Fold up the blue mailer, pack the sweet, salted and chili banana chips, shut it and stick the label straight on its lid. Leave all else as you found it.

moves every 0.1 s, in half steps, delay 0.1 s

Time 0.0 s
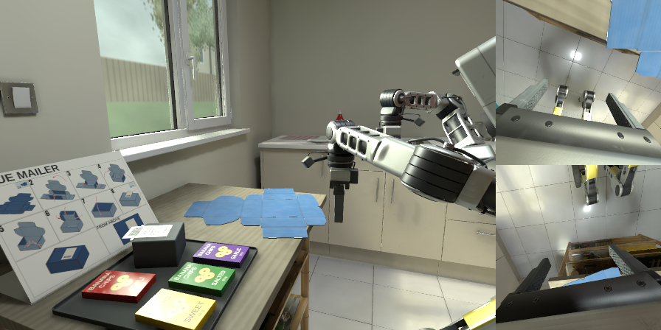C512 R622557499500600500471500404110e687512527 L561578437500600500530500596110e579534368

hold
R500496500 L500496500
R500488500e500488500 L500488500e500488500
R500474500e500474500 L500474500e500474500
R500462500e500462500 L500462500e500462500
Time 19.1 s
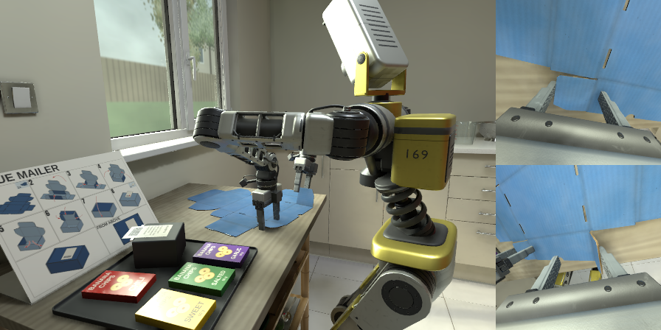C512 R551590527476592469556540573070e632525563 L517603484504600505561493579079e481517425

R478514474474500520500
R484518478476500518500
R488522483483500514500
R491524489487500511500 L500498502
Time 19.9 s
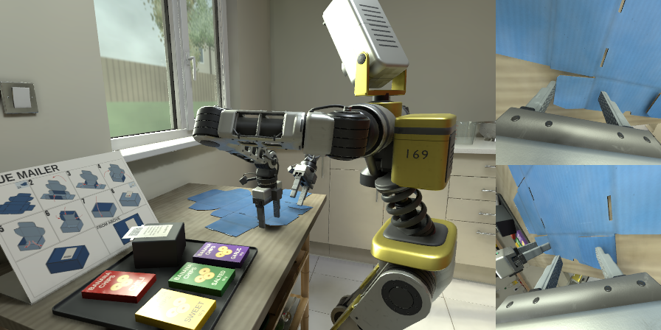C512 R545596520459575448546566559062e634531562 L518601484506600507561491579080e480516424

L518458524526502480500
L523464530524502480495
L525478533524500482500e496506481
L527490535524500482495e497516488
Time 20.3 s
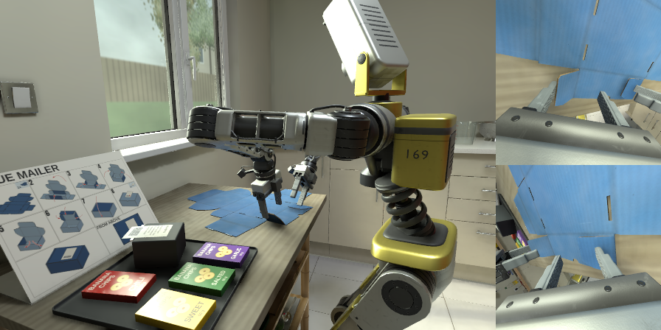C512 R545596520459575448546566559062e634531562 L522591490520595526558468575075e478516415

L525500533524500480500
L523506530526500478495
L521512528526500480500
L516520524522500482500
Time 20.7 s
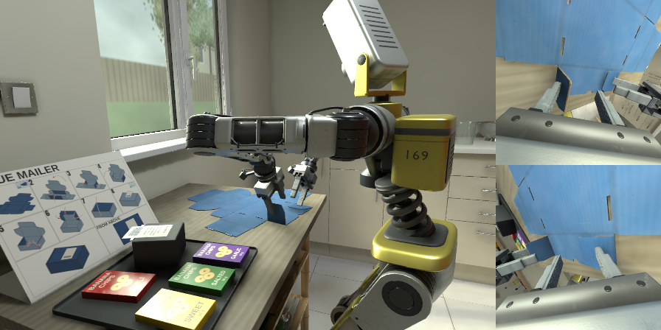C512 R545596520459575448546566559062e634531562 L526591495531586540553449568065e477521413

R498508498 L512524517517500486500
L509526513513500489500
L505522507509500493500
R500504500500500500500 L498512498504500496497
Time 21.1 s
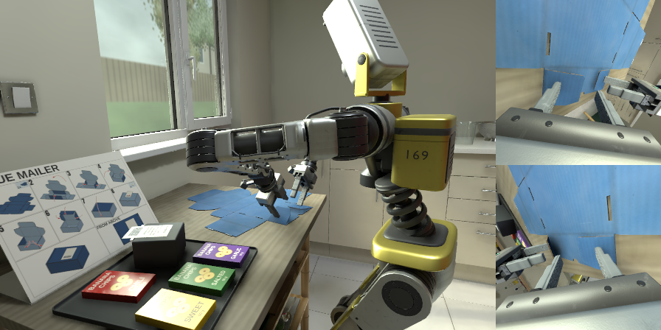C512 R545596520459575448546566559062e634531562 L530596500540576552547435560065e478530410

R511480513504500496500 L488482483496500502500
R525454531513500489506 L475454467485500509507
R534434544526500480500 L466434456474500520500
R537438552537500471513 L459438452463500529510e501410508
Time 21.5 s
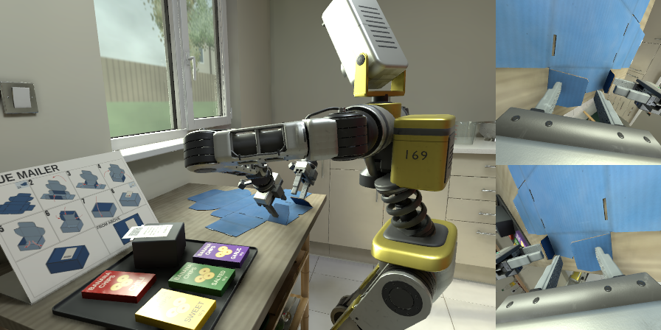C512 R549590524463580453549560563068e638526562 L526590495537580547549440563069e477522406

R530466579546500464500 L430466451452500537500
R522496607552500461500 L404494452448500541500
R511518614541500468500 L395516460457500532500
R503530609526500478500 L397530468472500519500
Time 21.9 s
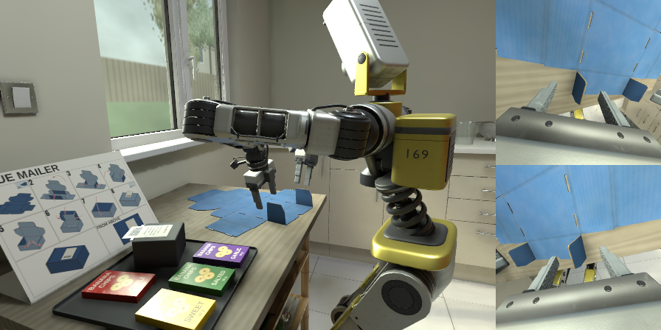C512 R554584542486597483559523577077e632521563 L510584485513597518560478577078e478510411

R500540604515500487500 L400540474485500511500
R496544600511500493503e478502504 L402544478491500507500
R495544596507500495500e474506501 L406546479493500505500e497518488
R493540590506500497500 L413542481495500506500
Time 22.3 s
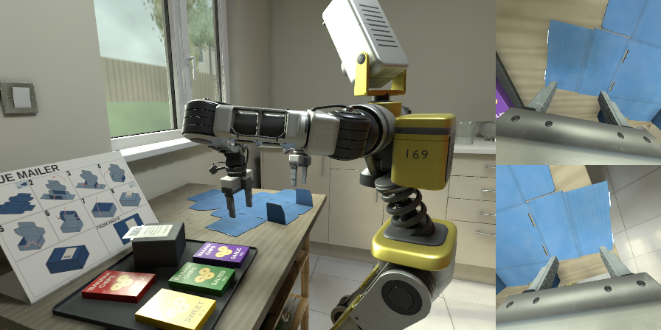C512 R554593564494600492561509579080e627522564 L489593480506600507561491579078e477514408

R497528556 L445526489
R500512522 L478510494
hold
hold
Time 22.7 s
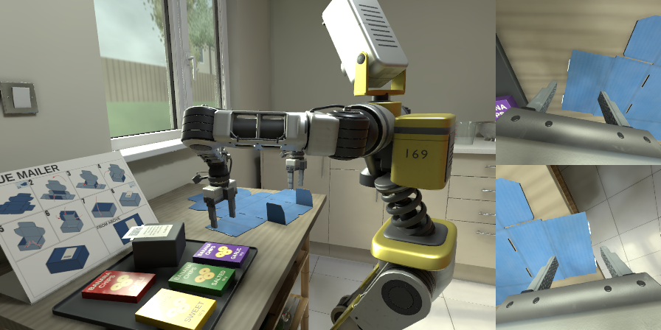C512 R554598574496600494561507579080e624524564 L479598477505600506561493579078e477515407

hold
R496520502 L503520506
R494538501 L505538509
R494536499 L505536509
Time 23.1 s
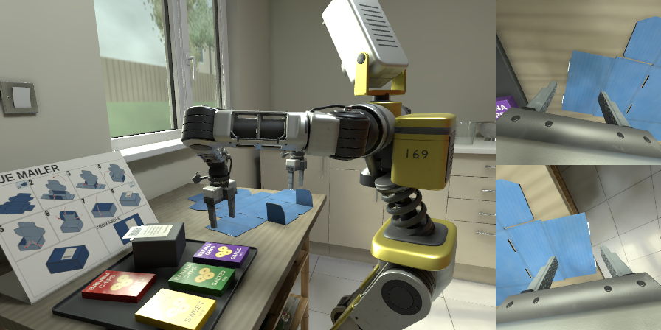C512 R553600574496600495561507579080e623525564 L479600478504600506561493579078e477517409

R492518495 L505520507
R489506487 L511506513
R486500481 L514502517
R487490485 L514492517
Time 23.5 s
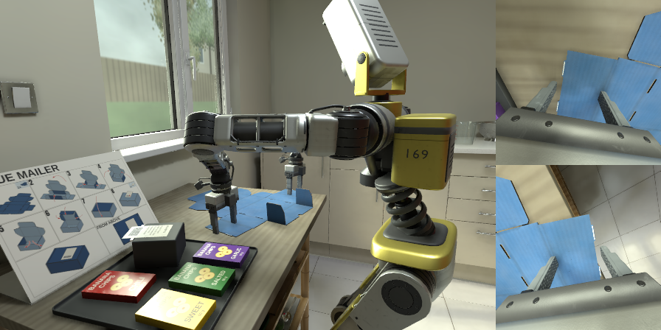C512 R552604573496600494561507579080e621526564 L480604480504600505561493579079e477519411

R493480491 L511482513
R491472487504498498500 L511472513498500502500
R488470483509498495500 L513468515493500505500
R484470480513500489500 L516468520487500509500
